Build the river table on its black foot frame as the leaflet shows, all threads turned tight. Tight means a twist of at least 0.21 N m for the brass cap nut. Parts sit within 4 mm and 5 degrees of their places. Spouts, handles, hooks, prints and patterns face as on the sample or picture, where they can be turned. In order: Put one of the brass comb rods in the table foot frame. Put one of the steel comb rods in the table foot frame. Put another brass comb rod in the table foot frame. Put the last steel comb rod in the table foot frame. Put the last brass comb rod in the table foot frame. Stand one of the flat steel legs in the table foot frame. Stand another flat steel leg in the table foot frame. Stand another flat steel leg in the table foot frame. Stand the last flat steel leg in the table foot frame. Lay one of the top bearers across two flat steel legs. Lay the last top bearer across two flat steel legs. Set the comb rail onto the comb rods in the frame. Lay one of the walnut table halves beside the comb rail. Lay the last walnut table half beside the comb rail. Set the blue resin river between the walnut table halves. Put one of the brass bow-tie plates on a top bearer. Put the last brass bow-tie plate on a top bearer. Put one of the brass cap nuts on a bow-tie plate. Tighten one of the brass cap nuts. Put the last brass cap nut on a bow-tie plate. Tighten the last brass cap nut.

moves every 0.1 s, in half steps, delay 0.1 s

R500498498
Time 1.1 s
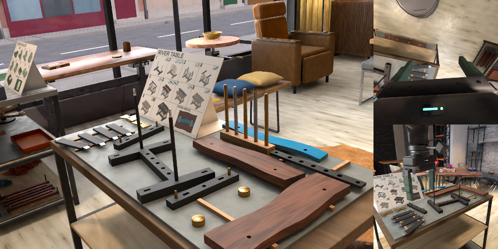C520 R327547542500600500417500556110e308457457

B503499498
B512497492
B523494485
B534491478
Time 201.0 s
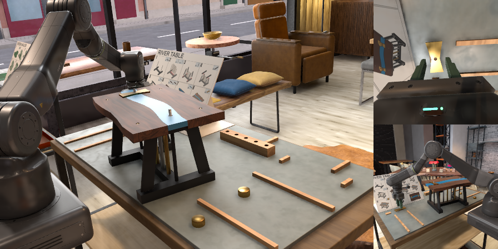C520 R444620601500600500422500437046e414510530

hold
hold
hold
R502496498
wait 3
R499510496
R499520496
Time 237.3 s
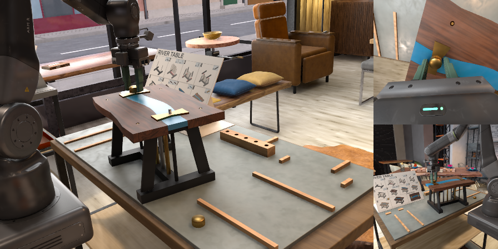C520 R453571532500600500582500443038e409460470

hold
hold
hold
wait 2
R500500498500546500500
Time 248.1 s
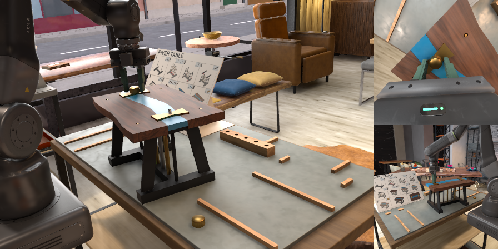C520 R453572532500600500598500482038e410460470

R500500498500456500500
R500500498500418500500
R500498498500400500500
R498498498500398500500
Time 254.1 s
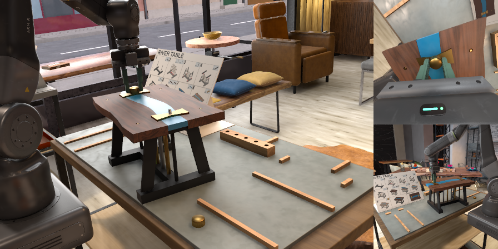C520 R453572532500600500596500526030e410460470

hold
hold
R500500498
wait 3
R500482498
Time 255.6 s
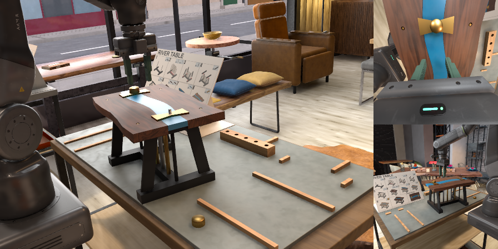C520 R463560509500600500579500561046e406455452

R538490409500410498500
R539490413500406498500
R537492413498406498500
R537494413498406498500
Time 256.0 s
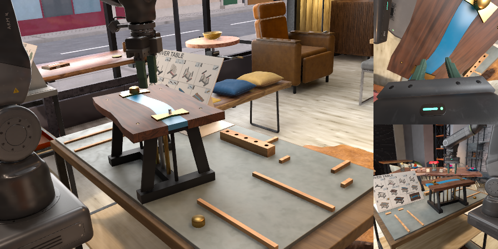C520 R471558490500600501521499598046e404454445

R537496413498406500500
R537500411498408500500
R539504413498408498500
R539512413498406498500
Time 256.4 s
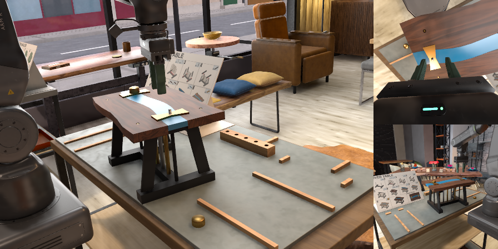C520 R478558473500600501460499592046e403454442

R537520415498406498500
R536532419500408500500
R534540422498408500500
R531552428498406498500
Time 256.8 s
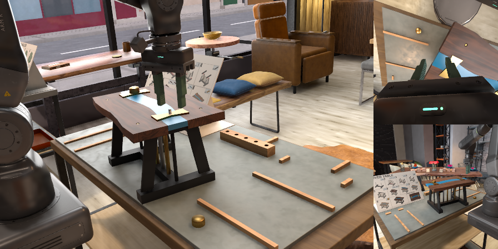C520 R486564455499600501410499544046e408455442

R528562435500406498500
R526570443500406498500
R523578452498406498500
R516584461498408498500
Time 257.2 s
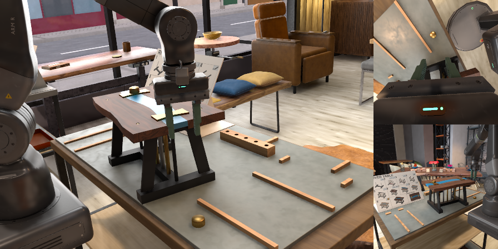C520 R492578441500600501403500474046e421457443

R513588468500408498500
R510592474500416498500
R505596481498428498500
R502594490498446500500
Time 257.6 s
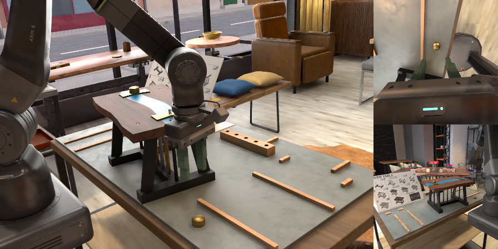C520 R495601434500600500444500417046e444465443

R503584493500464500500
R501566496500480498500
R498548498500490498500
R496530501
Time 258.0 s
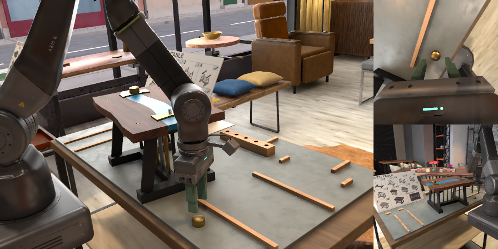C520 R496616433500600500461500408046e458474445

R498518500
hold
hold
R498498500
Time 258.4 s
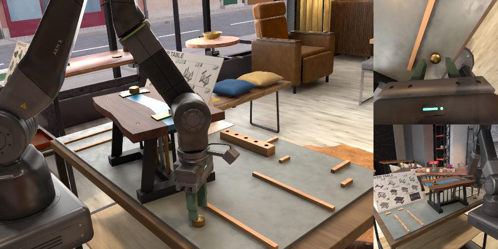C520 R496619433500600500461500408046e460475445

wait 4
R496498503
hold
hold
hold
R498510500
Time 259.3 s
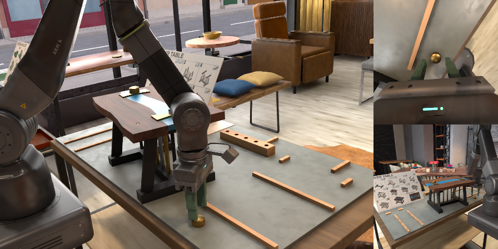C520 R495619433500600500461500408046e460475445

R496522501
R496526501
R498526502
R498520500
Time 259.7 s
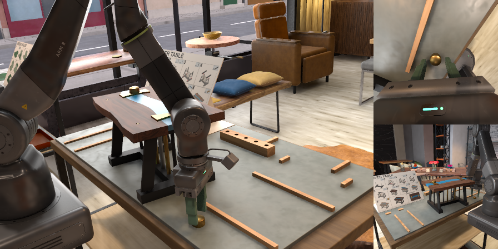C520 R495624433500600500461500408046e465479446

R498514500
hold
hold
R498498500500500500460
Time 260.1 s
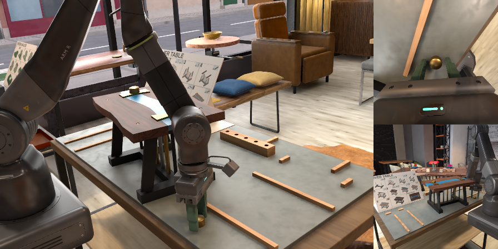C520 R495626433500600500461500408046e466481446

R498498500500500500460
R498500500500500500460
hold
R498498500500500500463
hold
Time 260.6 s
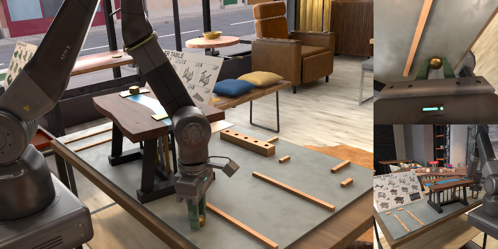C520 R495626433500600500461500408030e467481446

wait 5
R498482500
R498460500
R496434501500496500500
R496414503500492500500
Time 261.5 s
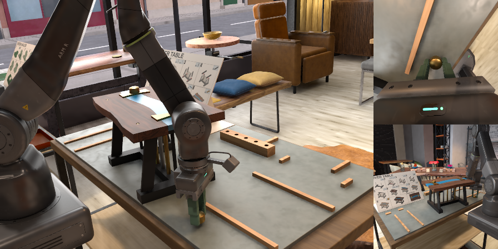C520 R495623433500600500461500408030e463478446

R495400507500488500500
R494392511500482500500
R493390517500478500500
R492394524500476500500
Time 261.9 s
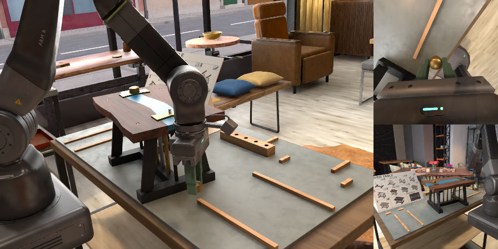C520 R495598435500600500472500404030e439463444

R489398532500476500500
R484402543500476500500
R479412558500476500500
R477424570500478502500
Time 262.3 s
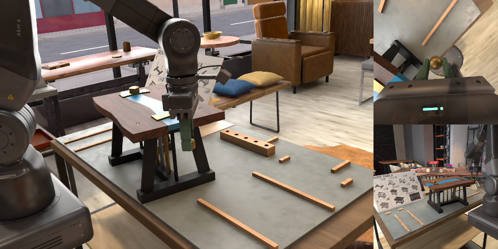C520 R492576443501600500491500400030e419457443

R473442585500478502500
R470458594502478500500
R470474594502482500500
R473486585502488502500
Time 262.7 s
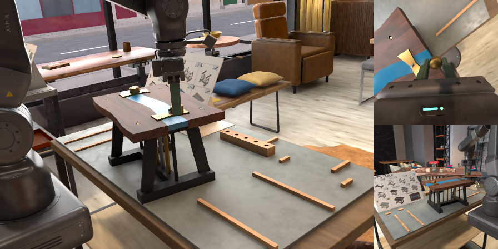C520 R487565459500600499506499400030e411455444

R480502564500492502500
R488514540
R495518519
R497514505502500500500
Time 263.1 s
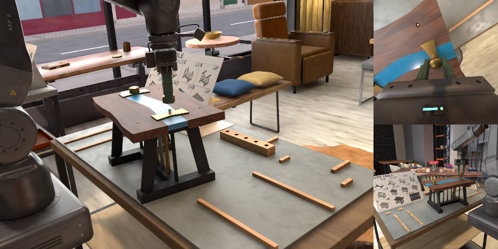C520 R482565474500600499512499401030e410455446

R498508500
R500504498
R500502498
hold
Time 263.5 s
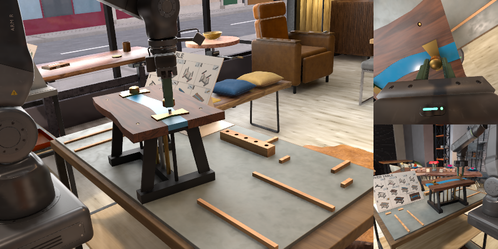C520 R482567474500600500513500401030e411455447

R498500500
hold
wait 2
R500502500
R500506500
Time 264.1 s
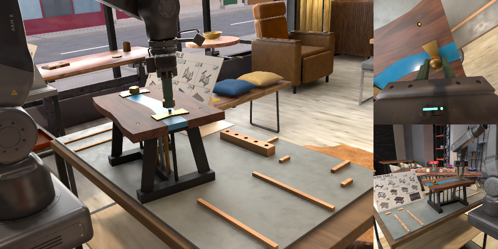C520 R482568474500600500512500401030e412456447

R500508500
R500510500
R498510498
R498510498
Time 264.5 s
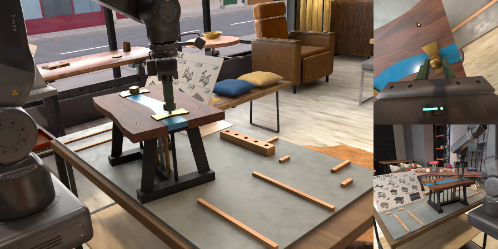C520 R482570474500600500512500401030e413456448

R500508500
R500504500
hold
hold
hold
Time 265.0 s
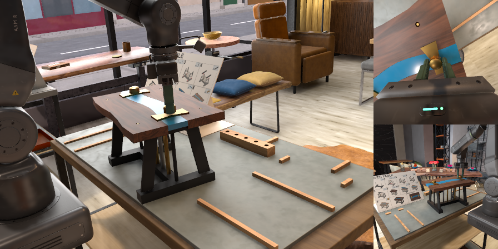C520 R482571474500600500512500401030e414456449

R500500500500544500500
R500502500500590500500
R500502500500604500500
R500502500500604500500
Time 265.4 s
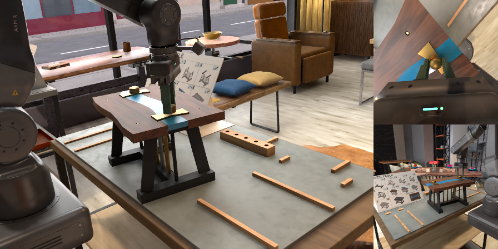C520 R482571474500600500470500405030e414456449

R500502500500604500500
R498502500500606500500
R498502500500606500500
R498502500500604500500
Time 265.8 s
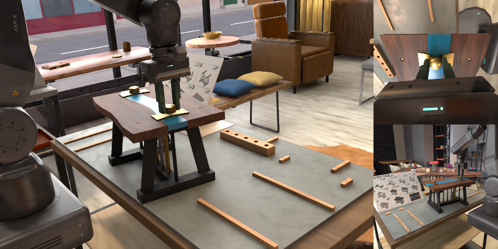C520 R482571474500600500410500455030e414456449

R498502500500604500500
R498502500500606500500
R498502500500606500500
R498502500500604500500
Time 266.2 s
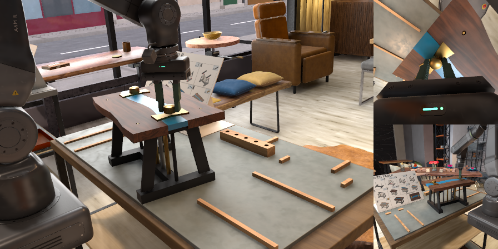C520 R482571474500600500406500533030e414456449

R498502500500604500500
R498502500500606500500
R498502500500606500500
R498502500500604500500
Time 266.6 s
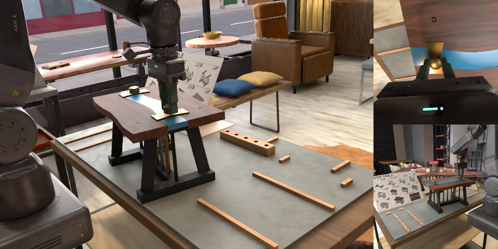C520 R482571474500600500468500595030e414456449

R498502500500604500500
R498502500500606500500
R498502500500606500500
R498502500500604500500
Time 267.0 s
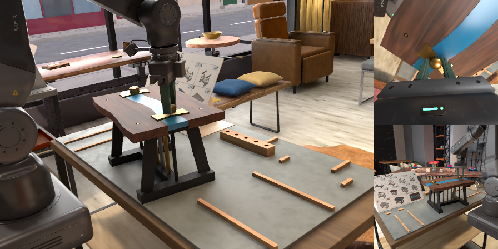C520 R482571474500600500545500589030e414456449

R498502500500604500500
R498502500502606500500
R498502500502606500500
R498502500500604500500
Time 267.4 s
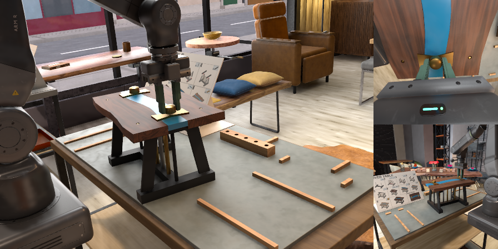C520 R482571474500600500592500539030e414456449

R498502500500604500500
R498502500500606500500
R498502500500606500500
R498502500500598500510
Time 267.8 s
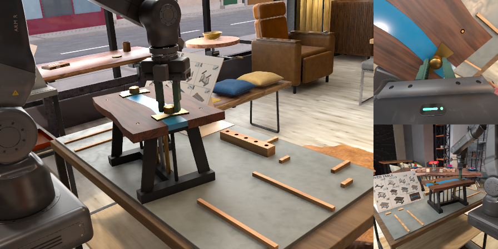C520 R482571474500600500592500461030e414456449

R498502500500560500508
R498502500500520500500
hold
R500500500500492500500
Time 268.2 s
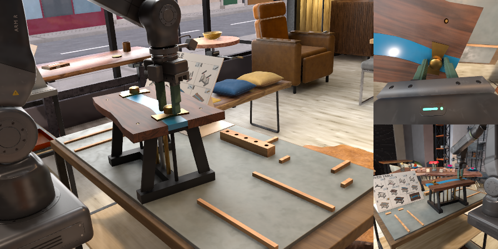C520 R482572474500600500572500430038e414456449

R500498500500454500500
R498498500500412500500
R498498500500394500500
R500500498500392500500
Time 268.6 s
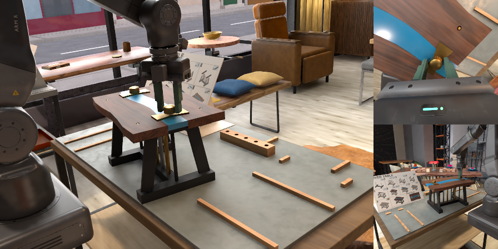C520 R482572474500600500595500468038e414456449

R500500498500390500500
R498500500500390500500
R498498500500390500500
R498498500500392500500
